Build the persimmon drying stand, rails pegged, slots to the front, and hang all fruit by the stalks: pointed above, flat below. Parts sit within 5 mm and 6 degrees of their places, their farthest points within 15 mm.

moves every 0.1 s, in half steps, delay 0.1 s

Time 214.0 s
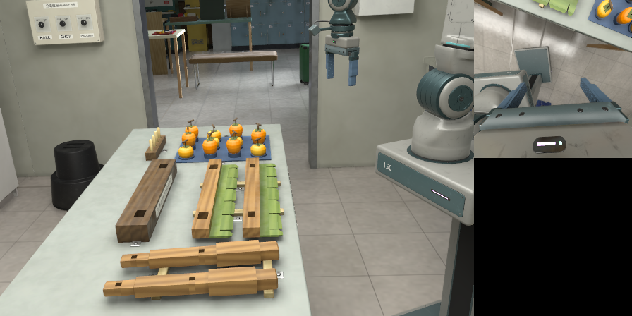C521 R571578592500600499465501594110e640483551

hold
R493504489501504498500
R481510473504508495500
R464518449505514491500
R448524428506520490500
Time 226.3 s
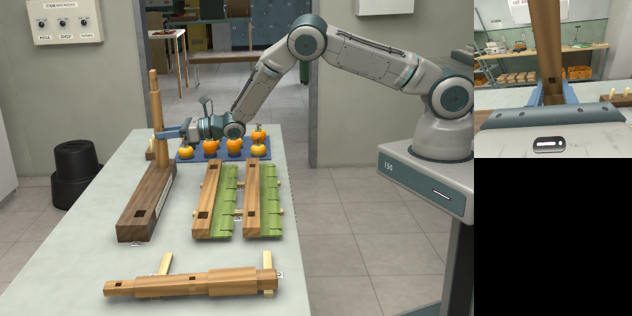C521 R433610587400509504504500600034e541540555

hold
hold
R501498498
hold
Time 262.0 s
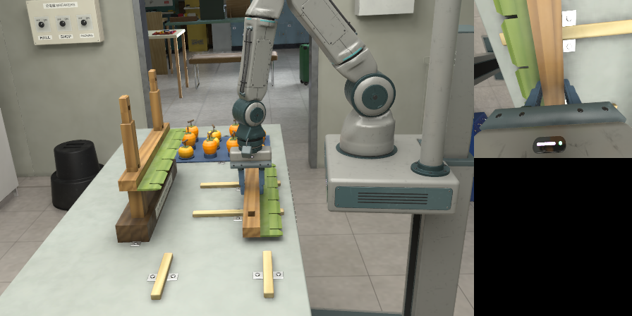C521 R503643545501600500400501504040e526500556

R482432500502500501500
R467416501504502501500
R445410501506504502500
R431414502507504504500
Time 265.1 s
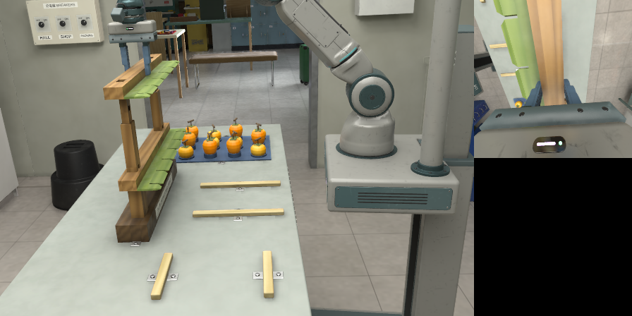C521 R432558547501600499400501503040e519506561

R502522501
R502518501
hold
R500502500
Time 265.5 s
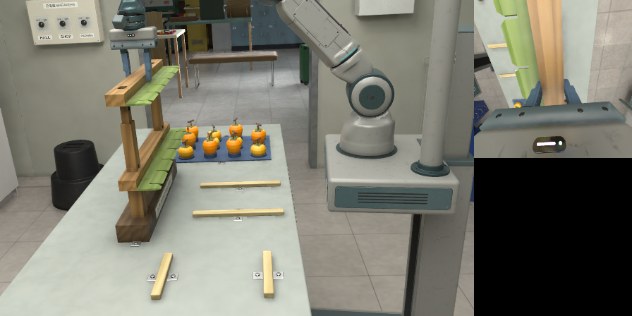C521 R433562547501600499400501503040e519506562

hold
hold
R500520500
R502542501
R502556501
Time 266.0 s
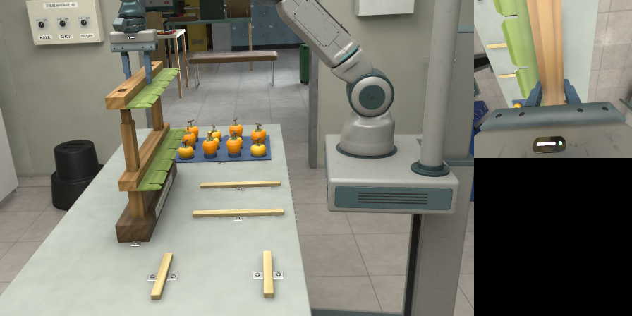C521 R433565547501600499400501503040e519506562

R500550500
R500540500
R500526500
R500512500
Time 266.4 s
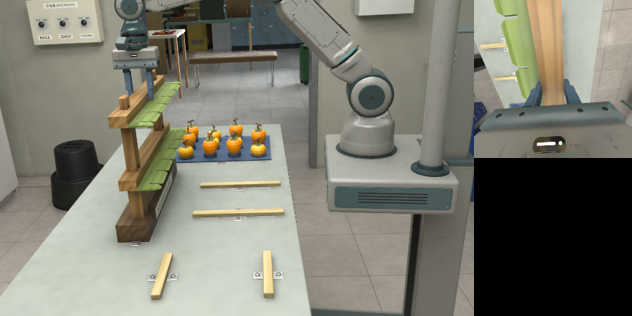C521 R433575547501600499400501503040e519506563

hold
hold
R500502500500500500515
hold
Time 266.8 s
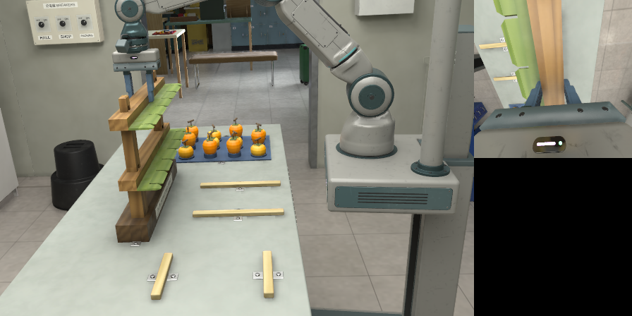C521 R433575547501600499400501503040e519506563

hold
hold
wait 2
R500480500
R499462504500504500500
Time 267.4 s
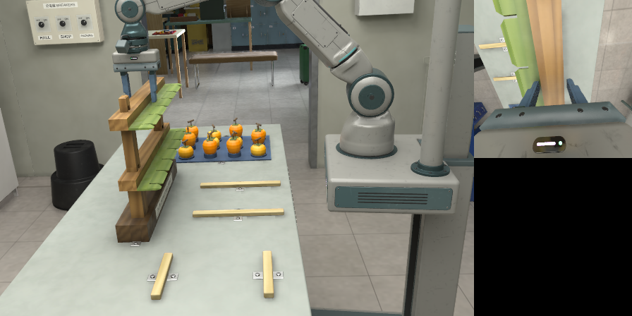C521 R433576547501600499400501503055e519507563

R490456515497516500500
R483466527496530502500
R476480538496538502500
R477486540496540502500
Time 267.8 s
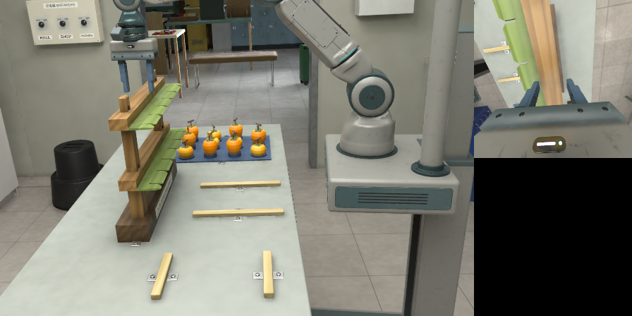C521 R431569549500600498400501510055e518507563

R475488539495540503500
R474490541495542503500
R477492543496542502500
R477496546496542502500
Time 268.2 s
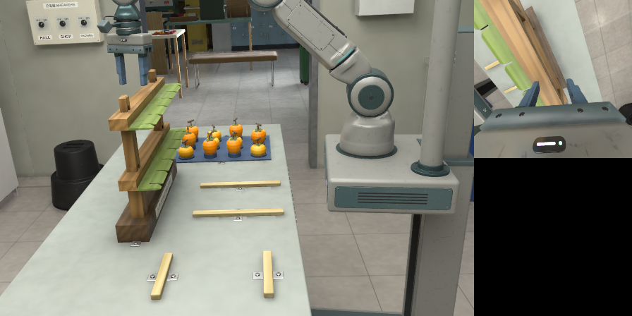C521 R426566557498600495407500537055e515510565

R479502550496540502500
R481508554496540502500
R484514560496540502500
R485520565494542501500
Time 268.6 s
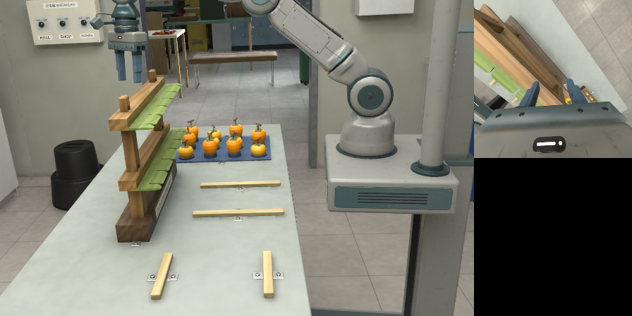C521 R421566568495600493424501565055e512514569

R487528572496542499500
R489538579496542499500
R492544582497540500500
R495550590497540500500
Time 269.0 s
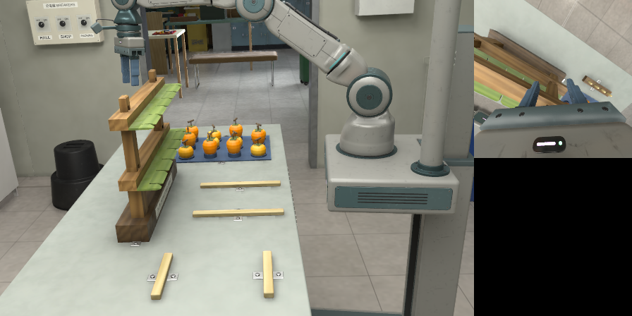C521 R418571582493599492447504584055e509519575

R495556590496540499500
R496562593496542499500
R496564593500542500500
R497566591502540501471
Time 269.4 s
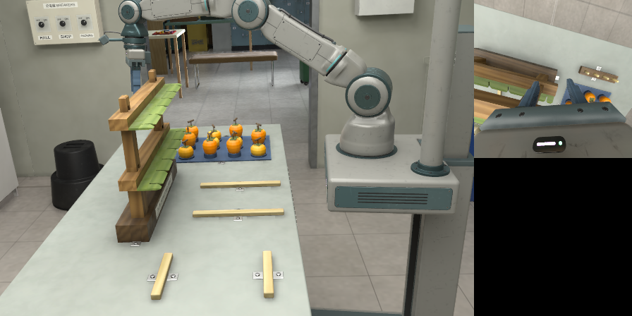C521 R417581598492599491469506595055e507525583

R495570590500540503500
R497576588502540504500
R497578588503542505500
R496580586505540507500
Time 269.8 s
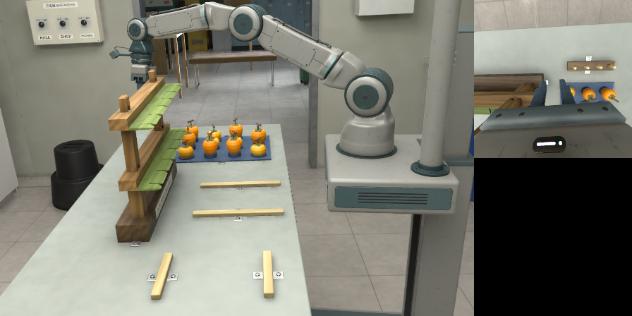C521 R416597619488599495502506600026e505533590

R496582586506540505500
R496584583508540506500
R497582578508538506500
R499574570506534508500
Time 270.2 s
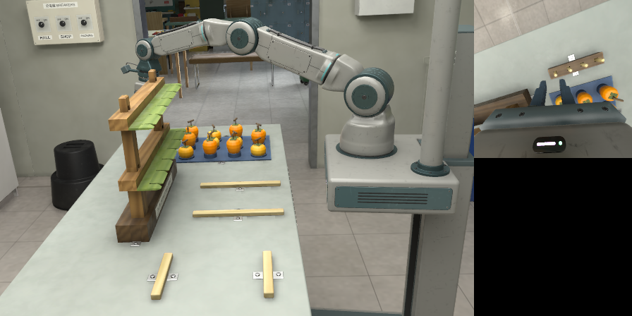C521 R416614636484599502530503595026e503543596

R499554551503526505500
R499532533503516503500
R498514514
hold
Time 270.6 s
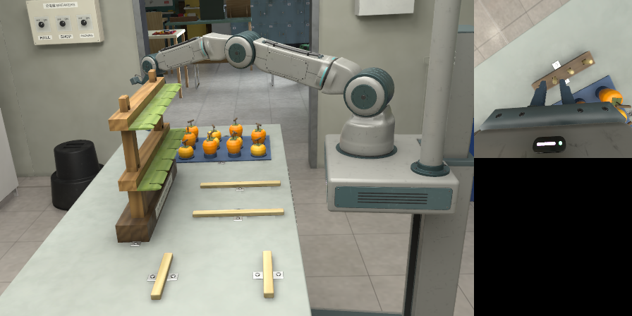C521 R415625647482598508547501588026e502552600

hold
hold
hold
R501516498
R501530498
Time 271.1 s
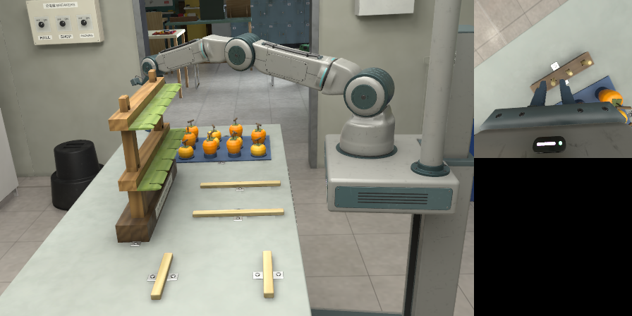C521 R415626648482598509548501588026e501553600

R501536498
R500528500
R500518500
R500508500502502501500
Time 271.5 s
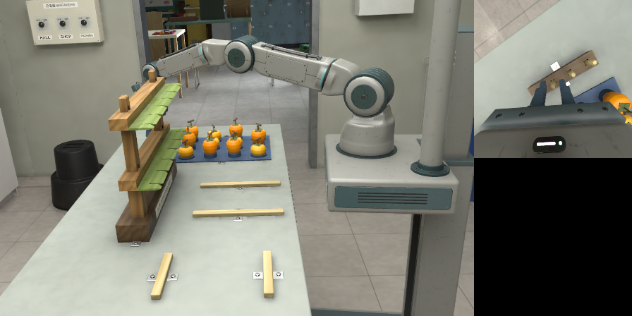C521 R415632648482598509548501588026e501555600

hold
hold
R500500500500500500474
hold
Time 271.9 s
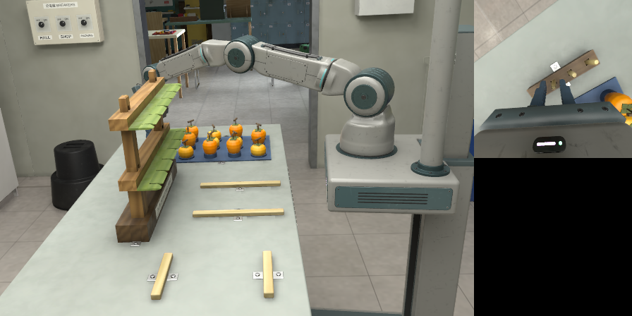C521 R415633648482598510549500587026e501555600

hold
hold
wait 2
R500478500
R500454500
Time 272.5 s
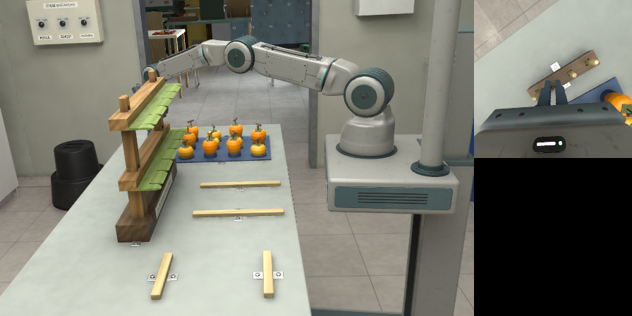C521 R415633648482598510549500587008e501555600

R504432501504500508500
R507432504507502516500
R512446505512504526500
R515468504516504531500
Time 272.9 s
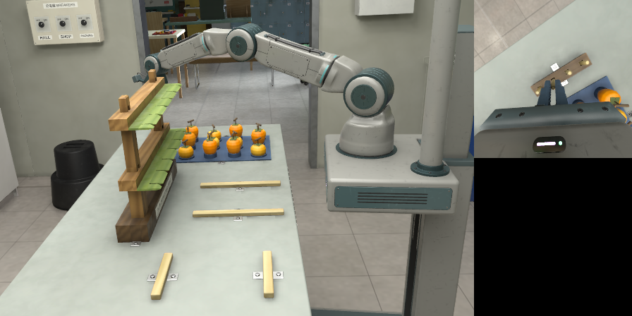C521 R416622648477596512549501587008e504544599

R517482504517504535500
R522482502517502535500
R528480497517502535500
R537478490519500537500
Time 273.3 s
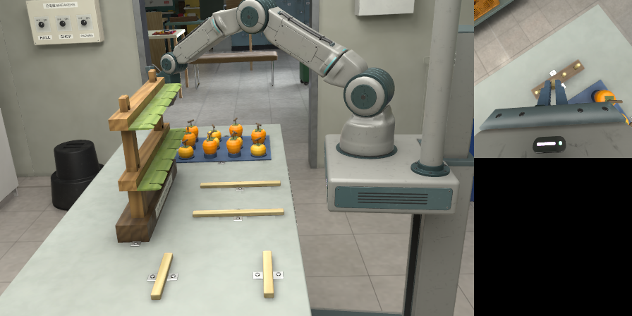C521 R419617649456586524551503586008e513525595

R549478479519498537500
R561478468519494537500
R573476454519492534500
R583474441520490532500
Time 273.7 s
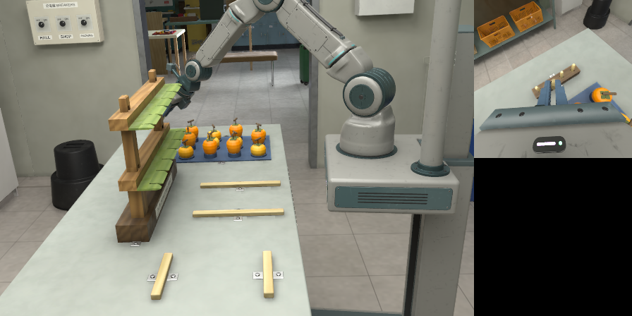C521 R427613646438571533550504587008e525512596

R586474431520488529500
R584476427518486531500e553470508
R574478424517484533500
R561478421516484534500
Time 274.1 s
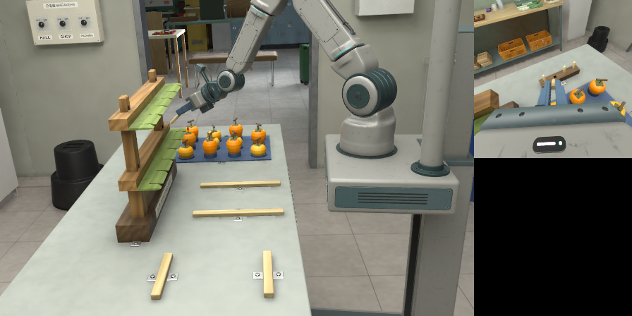C521 R446607632420548536542502591008e538504598

R542480418513482534500
R530482418513482534500
R518484419510480535500
R507486417509480536500
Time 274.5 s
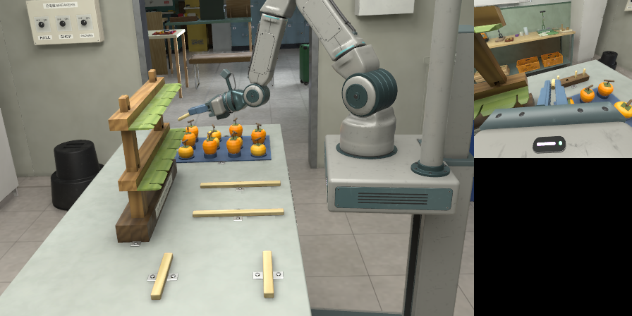C521 R456602616407524529530501595008e539504600

R497488417506478536500
R488488417507478535500
R484488419507478535500
R483490423506480534500
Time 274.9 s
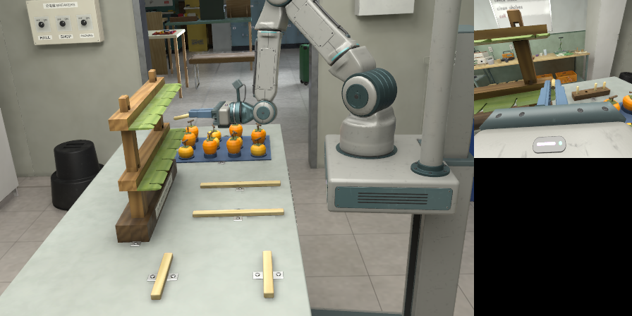C521 R457599599401499516516501599008e530514605

R486494442502484525500e460550514
R491496461502490517500
R497496482
hold
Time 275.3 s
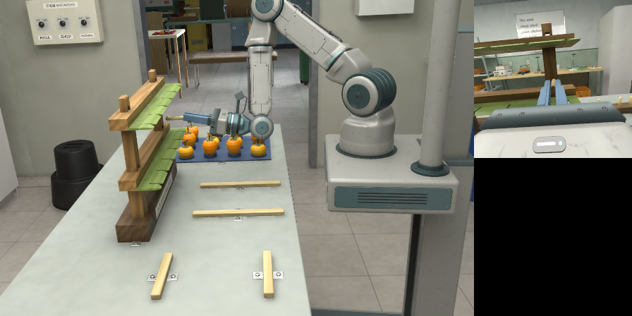C521 R454597588402482506506501600008e522524607

hold
R500500503500498500500
hold
hold
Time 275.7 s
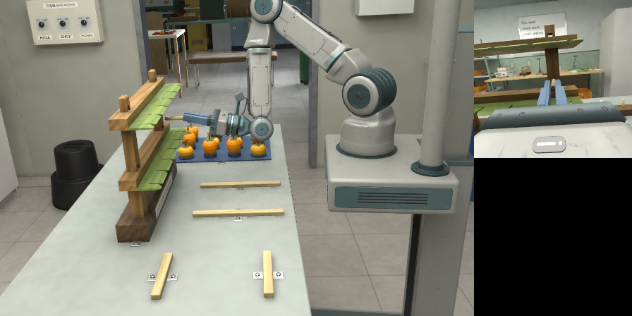C521 R454597586402480504504500600008e521524607

hold
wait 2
R501516498501500498500
R503532500
R497536500
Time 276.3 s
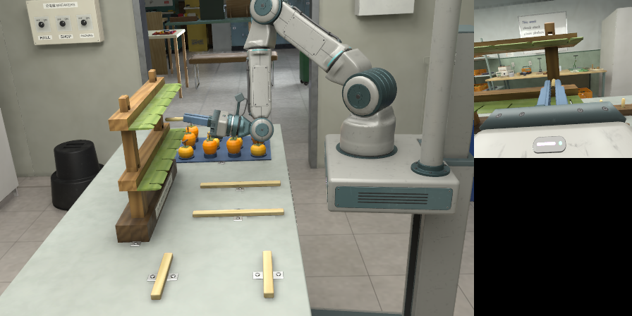C521 R454599586402480504504500600008e521525607

R489526501498498499500
R484514500
R482508500
R482504500
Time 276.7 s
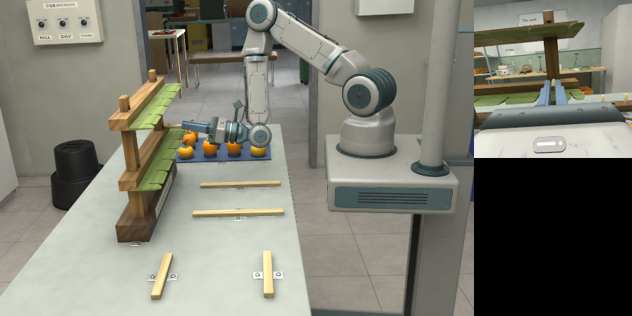C521 R452603587402481503503500600008e518530608

R482502500
R489500501501500498500
hold
R500500500
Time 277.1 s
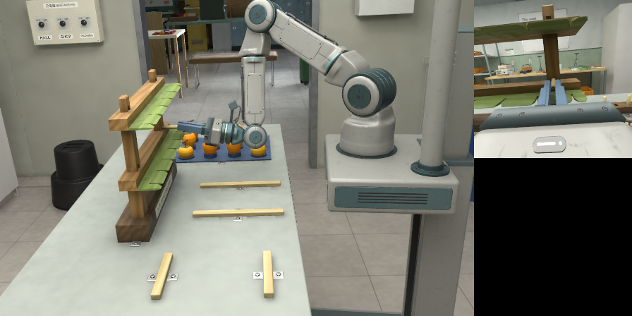C521 R449604587402481503503500600008e517530608

hold
R497500500
R489500501
R476498501
R469498500
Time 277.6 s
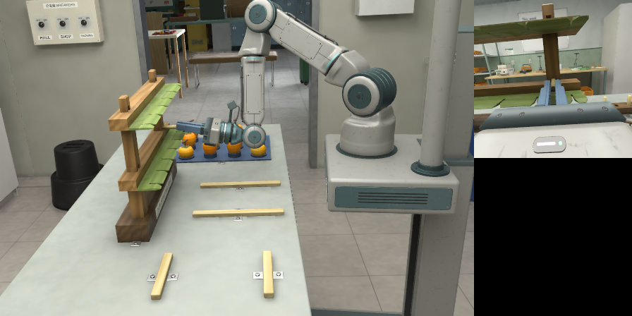C521 R448604587402481503503500600008e517530608

R467498501499502502500
R473500501
R479500500
R487500500
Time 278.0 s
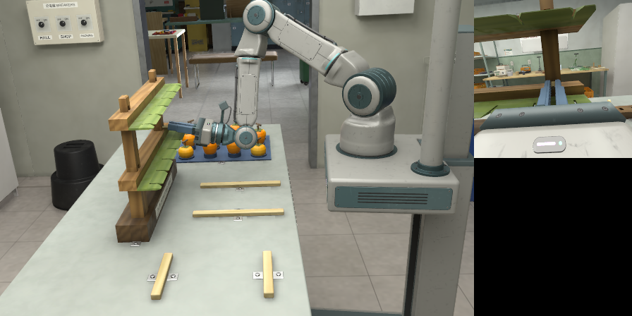C521 R441604587402480504504500600008e516531607

R494500501500500500513
hold
hold
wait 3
R513494506500500497500
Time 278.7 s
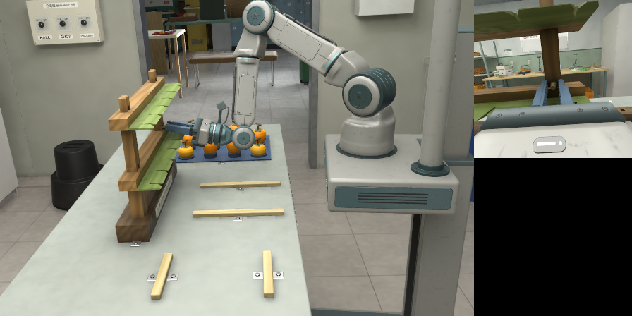C521 R440604587402480504504500600021e515531606

R523490514499502492500
R510484537497504482500
R488484558494508469500
R475486573494510464500
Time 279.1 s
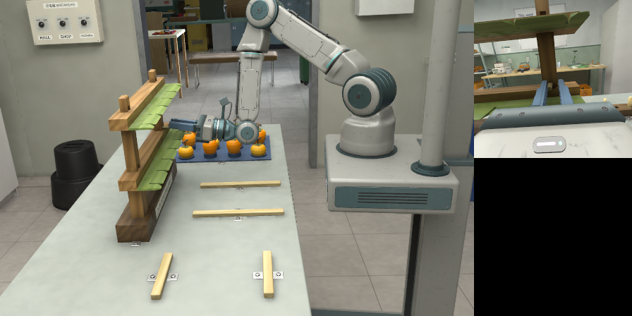C521 R443602590401486505505501600021e519526606

R475490573492510462500
R477498572491510461500
R479506569491510461500
R483516561491512461500
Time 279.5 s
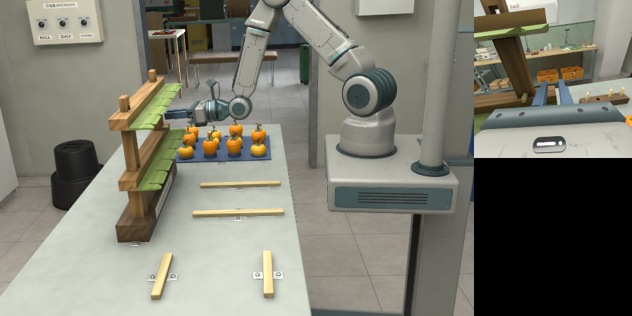C521 R437600605401512512512504599021e530512602

R484524560491512461500
R485528555490512463500
R487532557490512463500
R485532552490512463500
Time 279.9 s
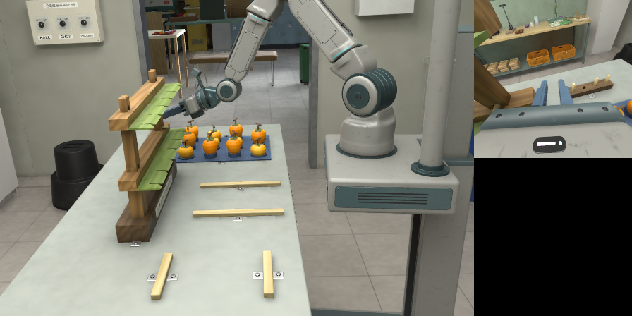C521 R434604617409538517521506598021e534507599

R483532548490510463500
R483532543490510463500
R482532540489510460504
R477532533489508460500
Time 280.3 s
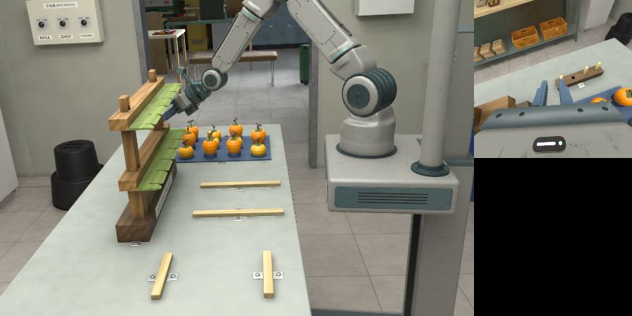C521 R430611627424562520530507595021e532509599

R476532529490508463500
R474532525490508463500
R471530520488508461500
R469528516488506461500
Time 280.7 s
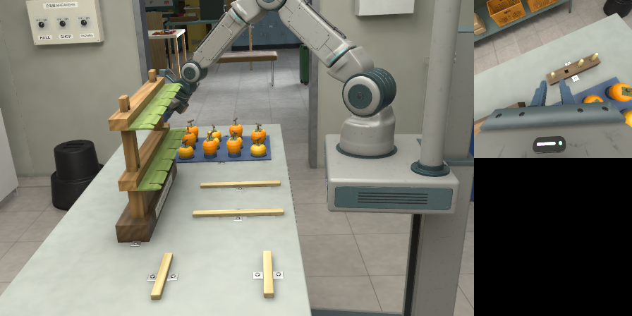C521 R425617633444581518537505593025e524515599

R468530510488506461500
R467528509488504464500
R468524504490504465500
R476518504492504475500
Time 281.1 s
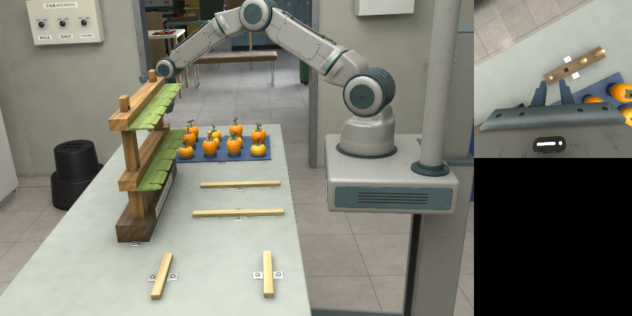C521 R419623635468594512541503591025e512530600

R486510501496502483500
R495504503
R499500502500500497500
hold
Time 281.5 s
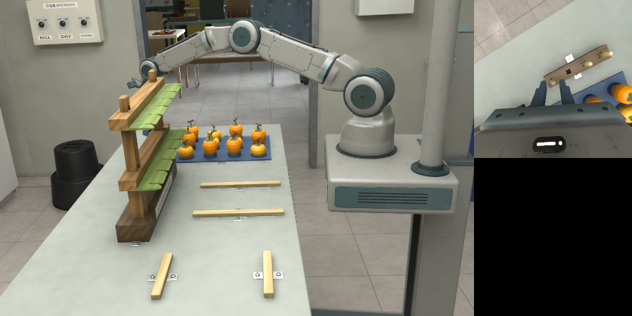C521 R415626636481598508543501590025e504543599

hold
R500518500
R499534502
R500538500
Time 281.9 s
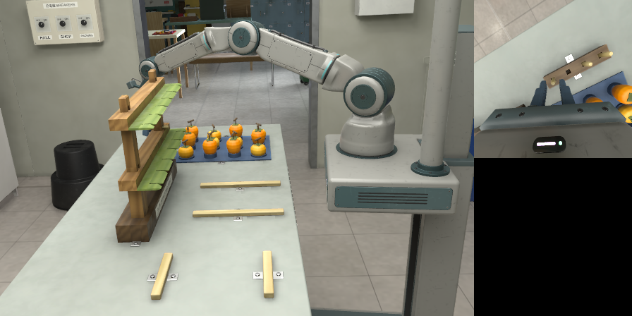C521 R415627636481598508543500590025e504544599

R499528502
R500516500
hold
hold
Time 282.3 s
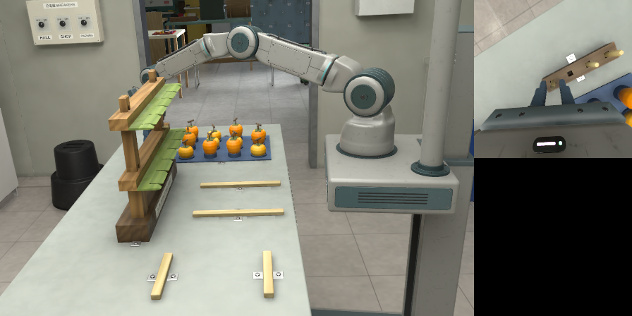C521 R415633636482598508543500590025e503547600

hold
hold
R500500500500502500474
hold
hold
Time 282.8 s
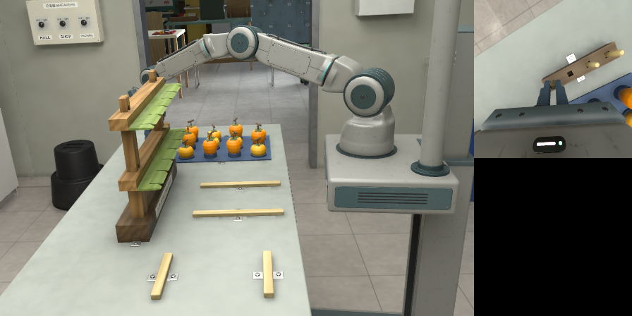C521 R415633636482598508543500590010e503547600

hold
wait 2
R500478500
R503452500
R509424502503500505500
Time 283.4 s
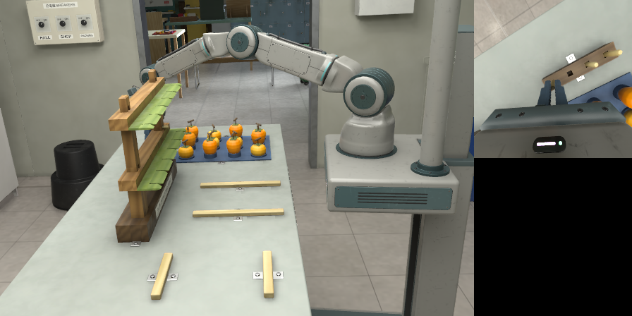C521 R415631636482598509544500590008e503546600

R516414506507498514500
R528416510514496524500
R538428511516496531500
R545436512517496535500
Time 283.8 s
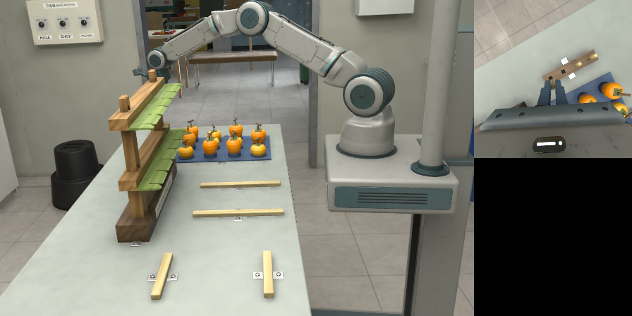C521 R419615637470594514542499591008e511530598

R545436512517494535500
R546436510519494534500
R543434507519494534500
R544432500517494535500
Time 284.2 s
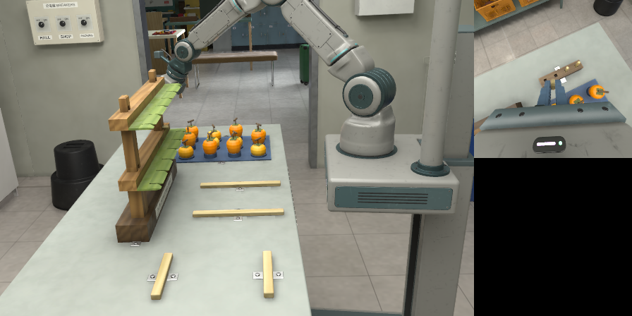C521 R428601640447581524539498592008e527510595

R544432495517494535500
R545430483517496535500
R543428473516496537500
R543426461516494537500
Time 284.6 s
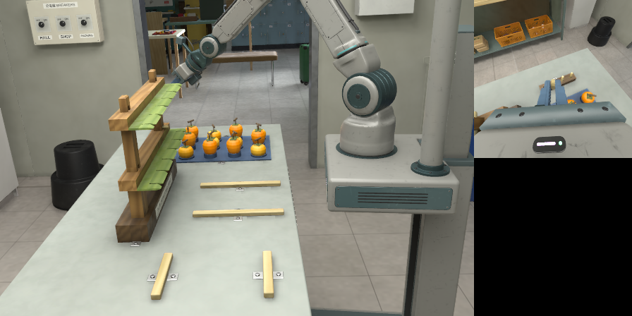C521 R436589639430565530537496593008e541498591

R545426452516494537500
R544426435513494537500
R542428425512492539500
R535436420510490537500
